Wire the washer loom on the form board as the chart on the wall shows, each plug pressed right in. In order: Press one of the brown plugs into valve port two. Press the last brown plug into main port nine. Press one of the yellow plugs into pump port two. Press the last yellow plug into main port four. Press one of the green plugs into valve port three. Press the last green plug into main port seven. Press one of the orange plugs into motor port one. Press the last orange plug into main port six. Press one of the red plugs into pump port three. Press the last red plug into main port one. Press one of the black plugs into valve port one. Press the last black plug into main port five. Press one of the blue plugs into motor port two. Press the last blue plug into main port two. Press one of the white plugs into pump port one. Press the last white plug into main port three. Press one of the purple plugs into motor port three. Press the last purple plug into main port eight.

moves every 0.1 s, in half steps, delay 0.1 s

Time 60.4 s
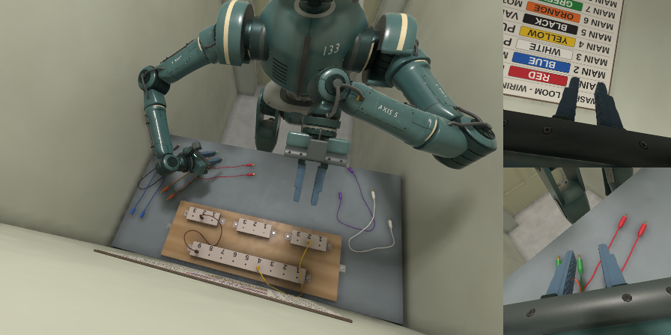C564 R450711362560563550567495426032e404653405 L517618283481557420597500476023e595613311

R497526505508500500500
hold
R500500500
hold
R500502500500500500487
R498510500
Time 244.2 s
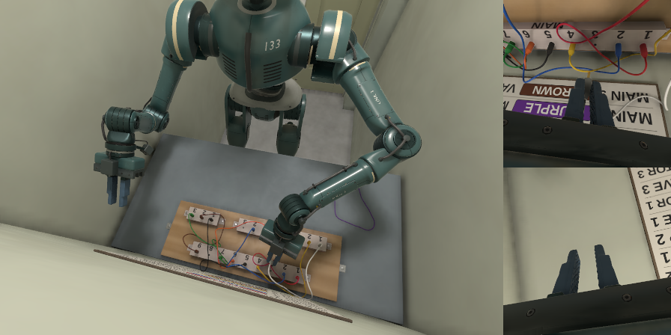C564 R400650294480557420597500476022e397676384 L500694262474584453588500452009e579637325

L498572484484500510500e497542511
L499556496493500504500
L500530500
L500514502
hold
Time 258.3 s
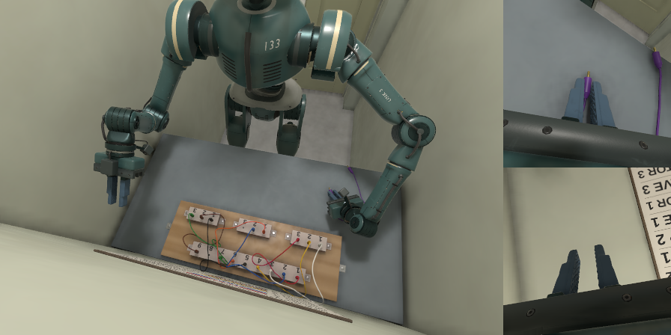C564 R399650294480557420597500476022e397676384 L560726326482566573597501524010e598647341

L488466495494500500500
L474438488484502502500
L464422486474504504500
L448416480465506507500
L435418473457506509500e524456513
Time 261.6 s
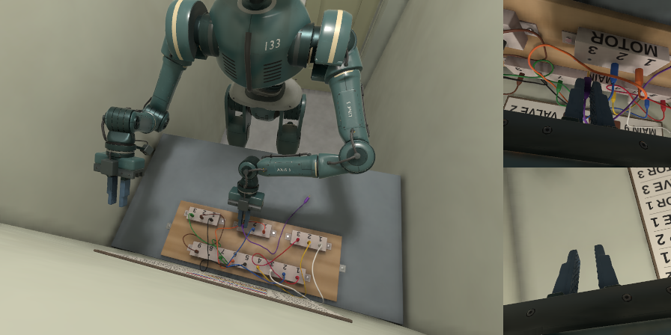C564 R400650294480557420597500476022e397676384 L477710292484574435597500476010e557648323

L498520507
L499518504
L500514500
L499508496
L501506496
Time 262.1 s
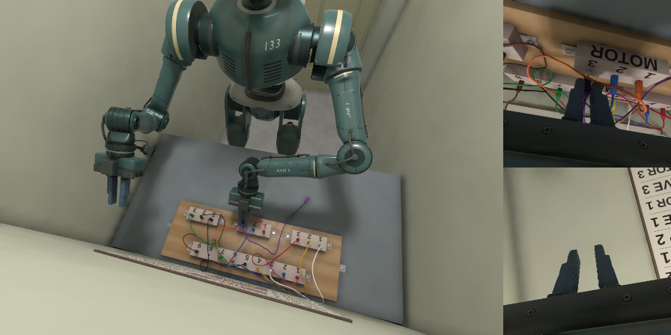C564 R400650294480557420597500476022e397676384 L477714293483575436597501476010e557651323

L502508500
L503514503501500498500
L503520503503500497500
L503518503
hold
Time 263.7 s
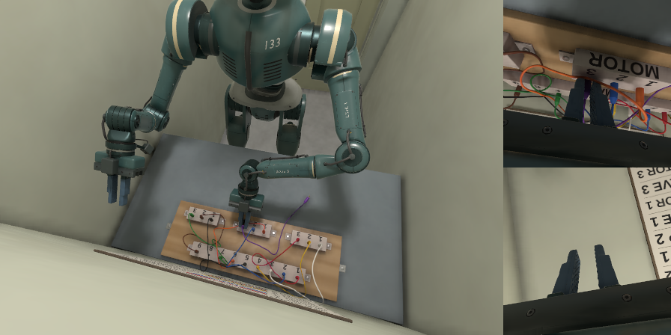C564 R400650295480557420597500476022e397676384 L477717293483575436597500475010e556652324

L505524505507500496500
L503516503506500499500
L500508502502500500500
L500502500
L498498500500500500500
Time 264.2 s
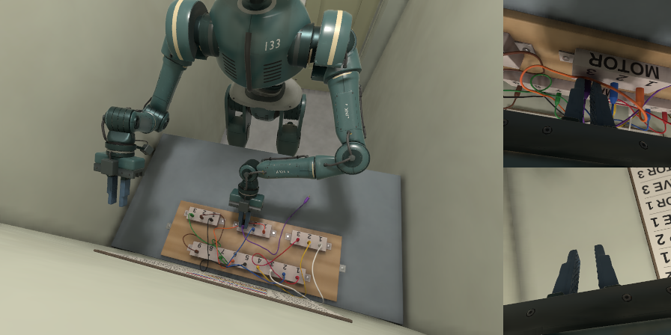C564 R400650294480557420597500476022e397676384 L477717293483574435597500475010e556652324

hold
hold
L500496500500500500512
hold
L500498500
L500502500
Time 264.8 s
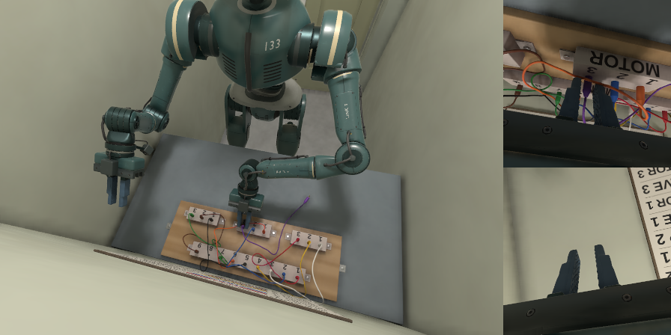C564 R400650294480557420597500476022e397676384 L477717293483574435597500475022e556652324

L500500502
L503486512
L510470522e511482493
L522456538509502494500
L538450546519502487510
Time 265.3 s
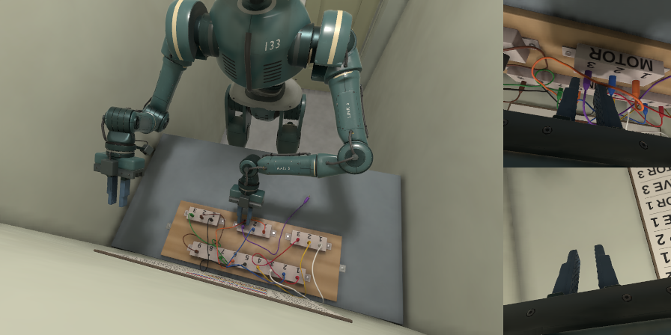C564 R400650294480557420597500476022e397676384 L478713297484575436597500475022e557651323

L557460546532504480500
L570480540541506473500
L574498533544508470500
L572508525544510470500e531470500
L569512520547510472500
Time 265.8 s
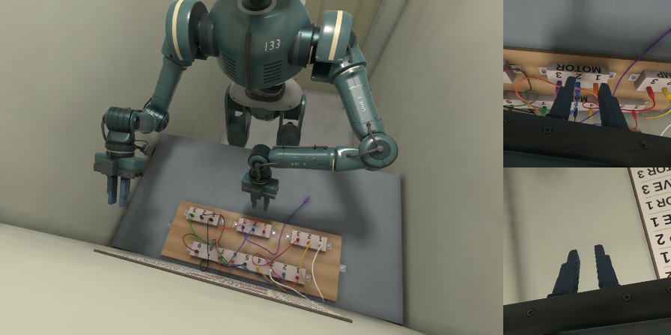C564 R400650294481557420597500476022e397676384 L494706308499593464594489467032e567641322

L566512518547508474500
L565512519547508474500
L563510519546510476500
L563510521548510478500
L565512521548510478500
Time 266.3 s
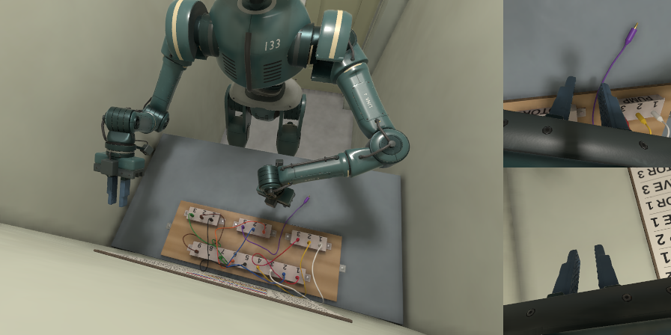C564 R400650294480557420597500476022e397676384 L510708312517598501587485454032e572638323

L569512520548510480500
L571514519548508480500
L571520519547508482500
L565524519541508483500e492516502
L549530514532506488500
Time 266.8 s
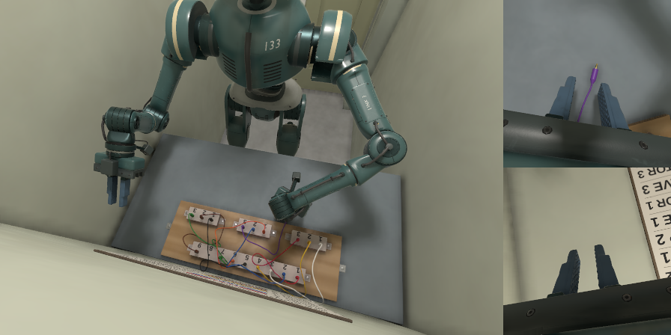C564 R400650294480557420597500476022e397676384 L530713318537582544580496441032e573641324

L527530508521504493500
L512520505511502495500
hold
hold
hold
hold
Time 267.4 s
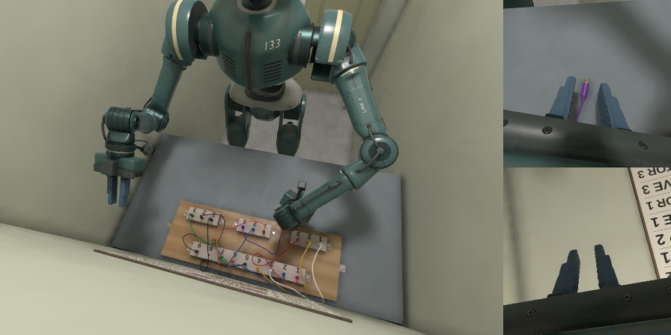C564 R400650294480557420597500476022e397676384 L535717320542573554579500438032e570645324

hold
hold
L498500499
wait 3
L502510501500500500488
L504520501
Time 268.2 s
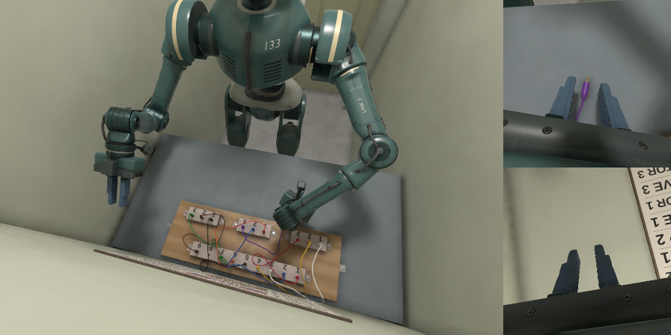C564 R400650294480557420597500476022e397676384 L535718320542573554579500438030e570645324

L504528501
L502534501
L500530502
L500524500
L500516500
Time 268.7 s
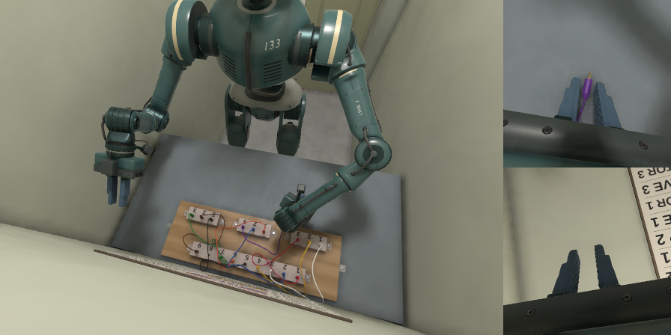C564 R400650294480557420597500476022e397676384 L535725320542573554579500439020e568649325

L500512500
hold
hold
L500504500500500500480
hold
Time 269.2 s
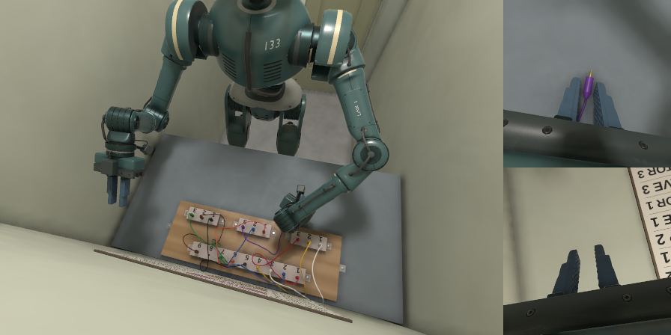C564 R400650294480557420597500476022e397676384 L535727320542573554579500438020e567650325

hold
hold
hold
hold
L499484494498500500500
L489462488495500503500
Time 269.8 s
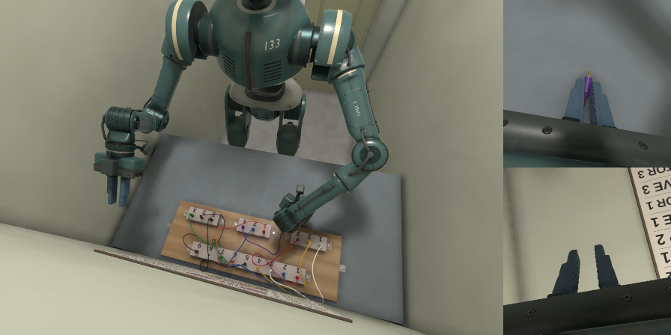C564 R399650294480557420597500476022e397676384 L535727321542573554579500438009e567650325

L473436484487498507500
L460418479480498511500e520448489
L447408468471498517500e517438487
L433410461466498521500
L420418454461498524500
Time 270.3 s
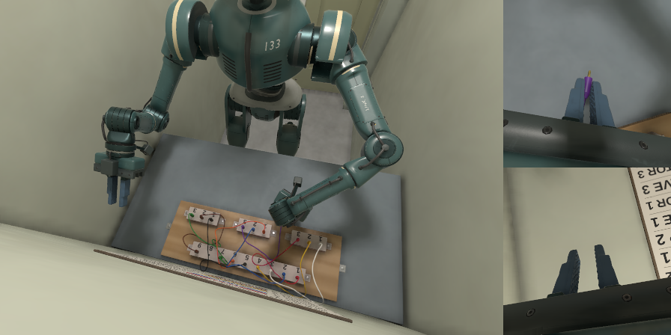C564 R400650294480557420597500476022e397676384 L527710315535584542579498439009e571639323

L409430449459496527500
L401444442456496530500
L396458439454496530500
L391466437450498531500
L391474437452498533500e461492491
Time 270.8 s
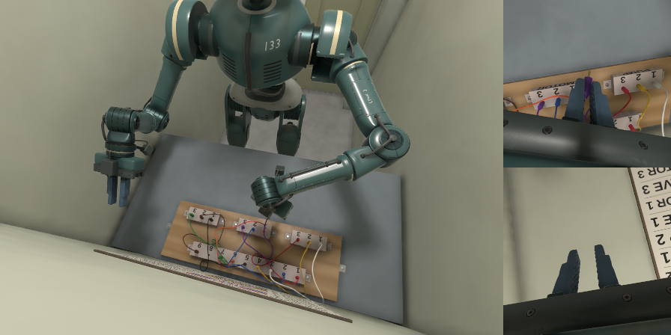C564 R400650294480557420597500476022e397676384 L505693302514598510582494443009e567630320

L389484435452498533500e461498493
L388494433452496533500e455508495
L386504434454498532500e448518497
L386512434456498532500
L394532438460498529500
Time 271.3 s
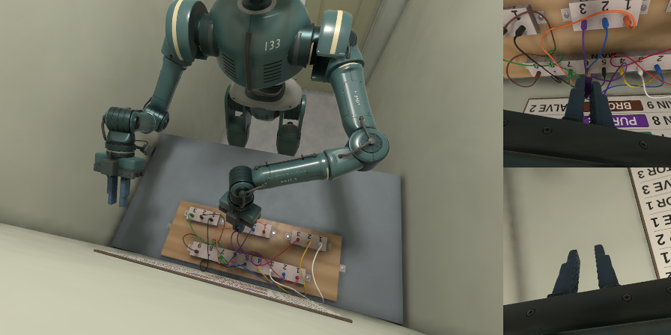C564 R400650294480557420597500476022e397676384 L473688283483592464586495449009e554631318

L404554446464500528500
L430574460468500522500
L457586476476500518500
L481576488484500512500e480550517
L495558497
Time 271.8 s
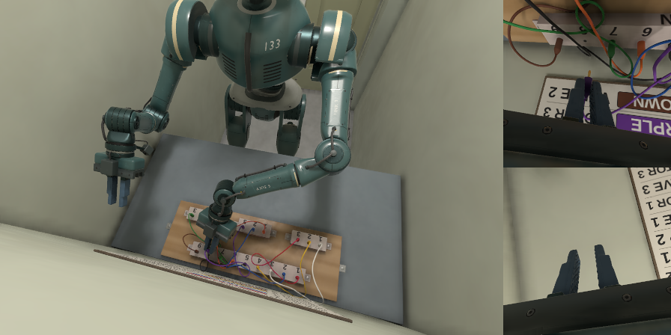C564 R399650294480557420597500476022e397676384 L451703270466571438587500452009e539646322

L500532500498500500500
hold
hold
L502502500
hold
hold
